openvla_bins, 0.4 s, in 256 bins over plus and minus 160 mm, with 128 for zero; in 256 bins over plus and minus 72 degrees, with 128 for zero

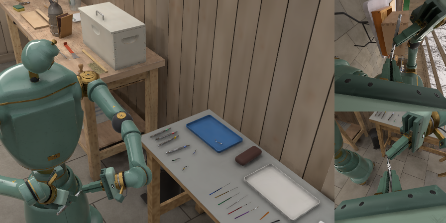R -346 313 1382, 38 30 87, 90 11 -43, 9. L -304 290 1434, -97 23 6, -24 -89 -38, 4. Camera 1291, 2 -82 -57

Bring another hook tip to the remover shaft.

128 128 128 128 128 128 0 126 127 126 119 138 111 1
